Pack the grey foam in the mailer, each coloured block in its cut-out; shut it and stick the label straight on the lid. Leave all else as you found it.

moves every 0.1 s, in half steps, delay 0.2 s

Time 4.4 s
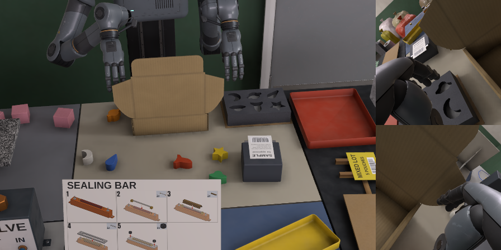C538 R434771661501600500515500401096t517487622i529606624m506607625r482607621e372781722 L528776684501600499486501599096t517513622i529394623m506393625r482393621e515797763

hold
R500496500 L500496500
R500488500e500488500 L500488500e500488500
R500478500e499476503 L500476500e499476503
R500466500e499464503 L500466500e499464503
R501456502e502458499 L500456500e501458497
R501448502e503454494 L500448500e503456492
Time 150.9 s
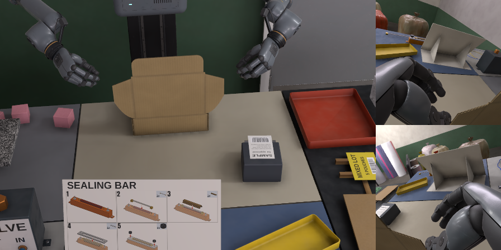C538 R417751634581558507508500400024t517526624i525567624m506567625r487540567e335712735 L536751644418557494492499600024t517474624i525433624m506433624r487460567e579742760

hold
hold
hold
hold
Re497510504 L500500500
R502500499e496528505
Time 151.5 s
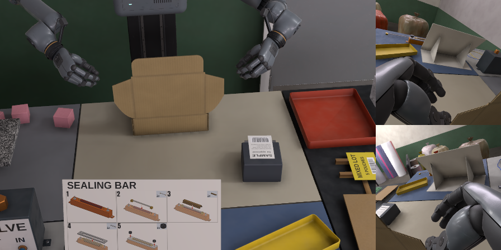C538 R417751634581558506508500400024t517526624i525567624m506567625r487540567e335712735 L536751644418557494492499600024t517474624i525433624m506433624r487460567e574753758

Re496540502
Re495548503
Re497554504 Le500498500
Re500558504
Re505568502
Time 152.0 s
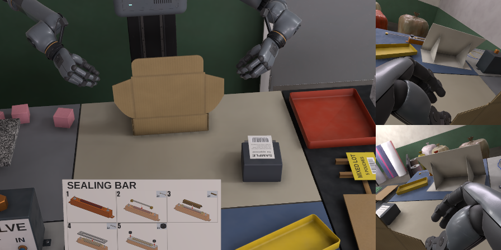C538 R418751634581558507508500400024t517526624i525567624m506567625r487540567e334720735 L536751644418557494492499600024t517474624i525433624m506433624r487460567e574753758

Re510574502
Re516578501
Re522582500
Re530584498
Re538584496
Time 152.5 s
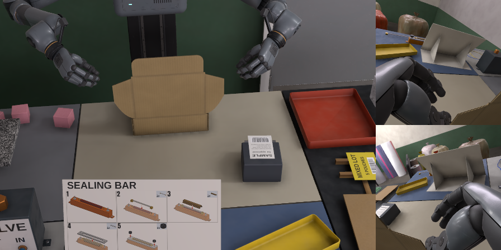C538 R417751634582557507508500400024t517526624i525567624m506567625r487540567e336738736 L536751644418557494492499600024t517474624i525433624m506433624r487460567e574753758

R500498500e534562496
Re517528498
hold
R501500502500500500500
hold
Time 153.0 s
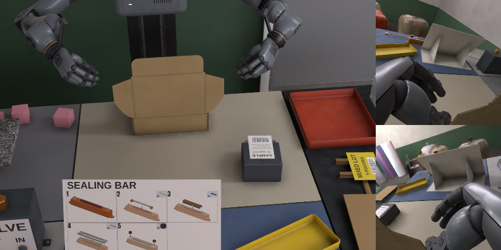C538 R417751634582557507508500400024t517526624i525567624m506567625r487540567e343755735 L536751644418557494492499600024t517474624i525433624m506433624r487460567e574753758

Rt500501499i500499500m500499499 L498500501t500499500i500501501m500501501
R510506502 L491506500498500501500
R520516503t500501500 L479516500i500501500m500501500
R535530506 L462528500
R548542509 L448536500
R550542510 L446540501
R547536507 L450536499
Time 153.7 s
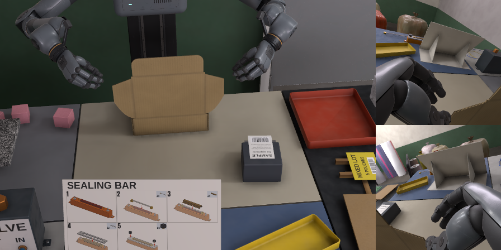C538 R422755635582557507508500400022t517527624i525567624m506566624r487540567e344757735 L532754644418557494492500600022t517473624i525434625m506434625r487460567e573755758

R537528505 L461528498
R529520503 L471518497
R516510501 L484510499
R505502502
L500500500
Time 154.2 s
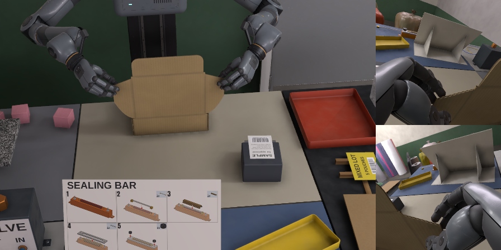C538 R433763637582557507508500400022t517527624i525566624m506566624r487540567e348761734 L520763644418557494492500600022t517473624i525434625m506434624r487460567e570759759

hold
R500500500
hold
Rt500505500i500496500m500496500 Lt500495500i500505500m500505500
hold
Rt500505500i500496500m500496500 Lt500495500i500505500m500505500
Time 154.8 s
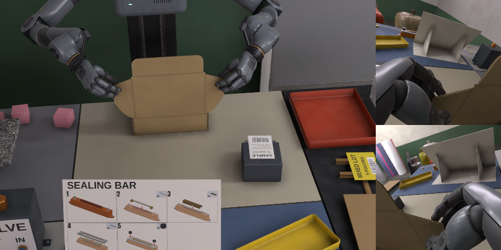C538 R434764637582557507508500400022t517528624i525566624m506566624r487540567e349762734 L519763643418557494492500600022t517473624i525434625m506434624r487460567e570760758

Rt500505500i500496500m500496500 Lt500495500i500505500m500505500
Rt500505500i500496500m500496500 Lt500495500i500505500m500505500
Rt500505500i500495500m500496500 Lt500495500i500505500m500505500
Rt500505500i500495500m500496500 Lt500495500i499505500m500505500
Rt500505500i500495500m500496500 Lt500495500i499505500m500505500
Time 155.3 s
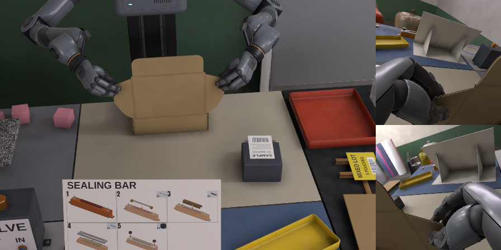C538 R434764637582557507508500400007t517536624i525560625m506559624r487540567e349762734 L519763643418557494492500600006t517464624i524442625m506442625r487460567e570760758

Rt500505500i500495500m500496500 Lt500498499i500501499m500501499
Rt500502499i500499500m500499500 Lt501493497i500503498m500502498r500500499
Rt501507497i500497498m500498498r500500499 Lt501488496i500504498m500505497r500500497
Rt501512495i500495497m500496497r500500497 Lt502487495i500506498m500506497
Rt501514495i500494497m500495497 Lr500500497
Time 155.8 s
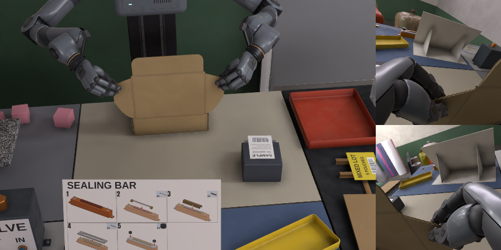C538 R434764637582557507508500400000t517539624i524556625m506556625r487540567e349762734 L519763644418557494492500600000t517461623i524446624m506445624r487460566e570760758

Rt501512496r500500497 Lm500507497r500500497
Rr500500497 Lr500500497
Rr500500497 Lr500500497
Rr500500497
Lm500506497r500499497
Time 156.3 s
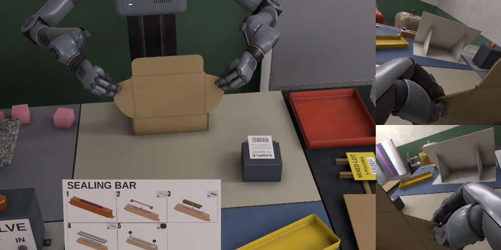C538 R434764637582557507508500400000t517541623i524555624m506556624r487541562e349762734 L519763643418557494492500600000t517461623i524446624m506446624r487460561e570760758

R498500501500504500500r500501497 L502500504500496500500
R497500508498512501500 L500500509499488498500
R497500515498520501500 L499500514499480498500t501488496r500499498
R498502522500526500500m500494498r500501498 L498500522500474500500
R499502523499532498500 L497502524500468500500
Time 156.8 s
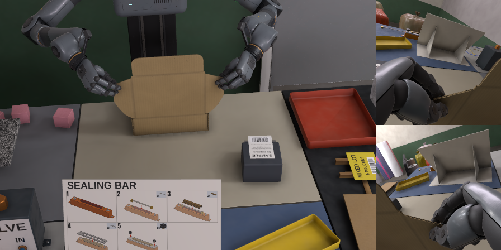C538 R434764638582558502503499400000t517541623i524555624m506556624r487541558e348763735 L519763644419557489486500599000t517461623i524446624m506445624r487459558e571760760

R501502524499536498500 L494502523500464500500
R504502525499538498500 L491502525498464501500
R506502524497538499500 L488502524498464501500
R507502526497538499500 L485502524498462501500
R509504525499538498500t503511496i500495499m500492496r500501500 L484502522498462501500
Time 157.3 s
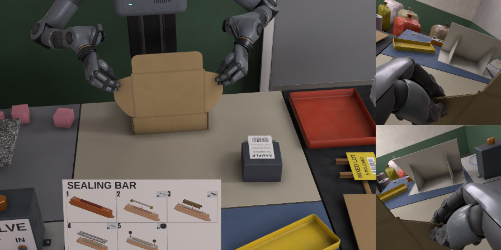C538 R434764643579557476472499404000t516541623i524555624m506557625r486542556e353773745 L518764650426557464457501590000t516461623i524447624m506444625r486458556e569765772

R513504525499538498500 L482504521498462501500t504489496m500510495r500499500
R517504523499536498500 L479504520500464500500
R518506522499536498500m500490495e555530505 L476506519501464502500
R520506521499536498500e554526499 L474506516499462503500
R520506521499536498500e554522496 L474506516498464501500
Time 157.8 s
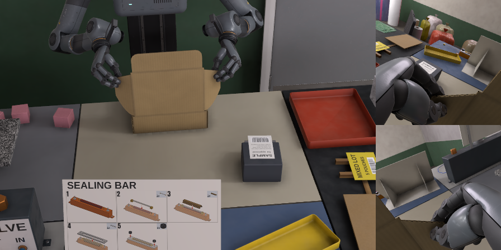C538 R435764648566556449441497420000t516542623i524555625m506558625r486543556e367785752 L516764655443556440429502570000t516460623i524446624m506443625r486457556e555780777

R522508520501532497500 L472506515498470501500
R526510520500528500500 L469508514501474502500
R531510520500524500500 L466508513501476502500
R532510517500520500500 L464510510498478501500
R533512515500518500500 L463510508498480501500i499507498m500507497e467512484
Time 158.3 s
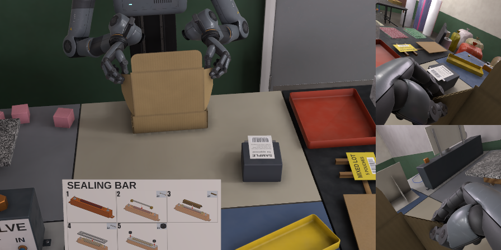C538 R439765654548554431419497441000t517541623i524556625m506556624r486543556e380790752 L511765660463554424411502545000t517460623i524445624m506445624r486457556e541788776

R531512511500516500500i499492497m500494498 L466510504500484500500
R528512506502512499500 L470510500500488500500
R521514509500506500500 L477512503500494500500
R512522519496502500500 L483520516498500501500
R505534527491504500500 L487532527494504501500t500489496m500505497
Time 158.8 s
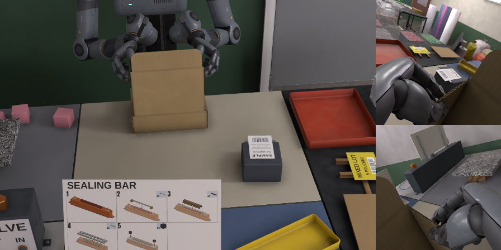C538 R445766657537552423411498455000t518541623i524557625m506554624r486543556e391792750 L505766662476551417404503529000t518461623i524443626m506446624r486457556e532792773

R504544534488512499500 L488542533490506498500
R506550533487520500500e493504529 L490548532490510498500e534482573
R507552530486520503500e495502521 L494550528490512498500e541474569
R506550524487518505500 L498548522490516498500
R501544520487516505500 L499544519492520497500t499489497i499511496m500505498
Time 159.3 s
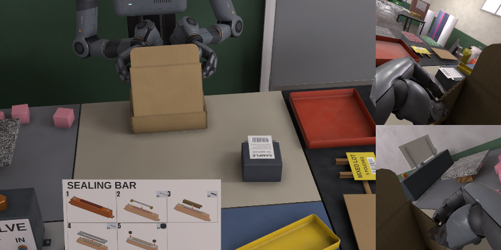C538 R445774666527542413405494468000t519541623i524558625m506554624r486543556e389793758 L504773670474543413405506531000t518461623i524443626m506446624r486457556e536790786

R499536514489514506500t499510496i499490496m500497498 L503538514495524498500
R497528506493514508500 L507530510496524497500
R496522502495512507500 L509524504499522498500
L507516501
R503508496504502503500 Lt501484495i499511496m500505498
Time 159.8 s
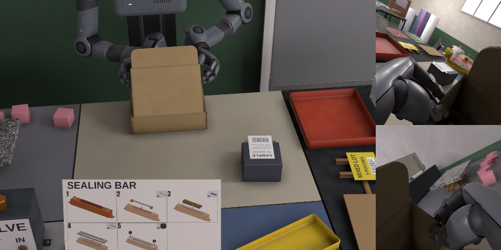C538 R444782670511532406402486484000t518541623i524556625m506555624r486543556e390794761 L504781675461537415412512546004t517464624i524442626m506445624r486457556e546782800

hold
hold
R500506496501500502500 Lt500491498i499506498m500502499
Lt500499500i500501500m500501500
Lt500501500i500499500m500499500
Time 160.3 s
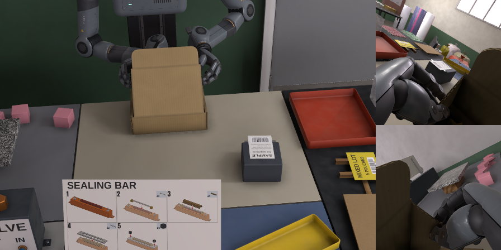C538 R444782671509532406402486486000t517541623i524556624m506555624r486543556e391794761 L504781675459537417413511548004t518464624i524442626m506445625r486457556e548780801

L503506496t500501500i500499500m500498500
Lt499501500i500498500m500497500
Lt499502500i500497500m500496500
Lt499506499i501492499m500492500r500501503
Lt499512498i501489499m500487500r500501505
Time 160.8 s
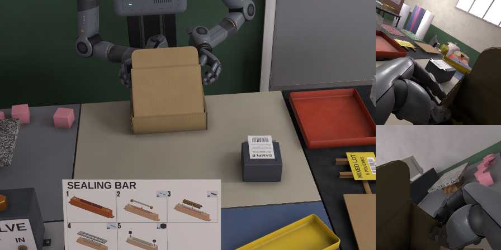C538 R444782671509531405402485486000t517541623i524556624m506555623r486543556e391794761 L505782675458537417414511549010t518468625i525439626m506443625r486457556e549779801

Lt499517497i501487499m500484500r500501505
Lt499510499m500489500r500501505
Lt500503500i500496500r500501505
Li500499500r500501504
Lr500501503
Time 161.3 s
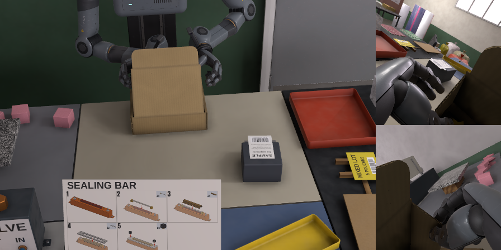C538 R444782671509531405402485486000t517541623i524556624m506555624r486543556e391794761 L505782675458538418414511549042t517483623i526425625m506426624r487459563e549779801

hold
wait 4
L500500504
L499496516
L499492532e508484528
L498490548e511472542
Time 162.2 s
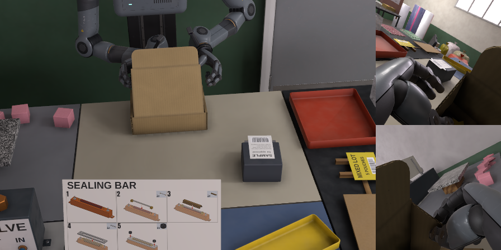C538 R444782671509531405402485486000t518541623i524556624m506555624r486543556e391794761 L505782675458538418414511549041t517482623i526425625m506425624r487460567e549779802

L500488552
Rt499510497 L500490543
L500494525
L498498510
hold
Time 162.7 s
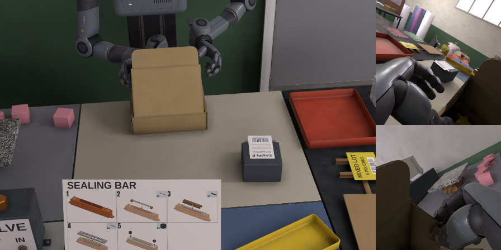C538 R444782671509531405402485486000t517540623i524556624m506555624r486543556e391794761 L505780687458538418414511549041t517482623i526425625m506425624r487460567e551773812

L499500498
hold
R501504493
R502504490 B497500500
R501506486 B494500500
R501504481 B491500500
